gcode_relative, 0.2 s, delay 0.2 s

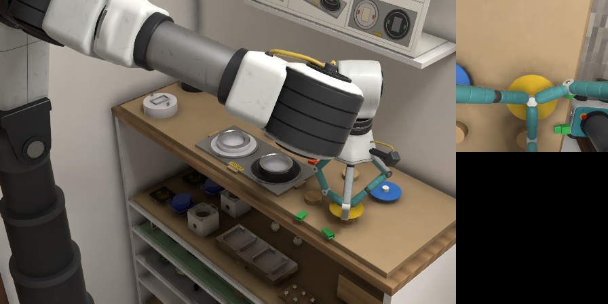R 453 -412 885, 0 0 -100, -91 42 0, 9, tips 0 -11 166, 9 6 167, -10 6 167. Base. Camera -375 -1000 1688, 56 63 -55, 74 -67 -2

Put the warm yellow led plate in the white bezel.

G91 G1 X3.7 Y47.3 Z0.8 A0.0 B0.0 C-6.1 S0.0
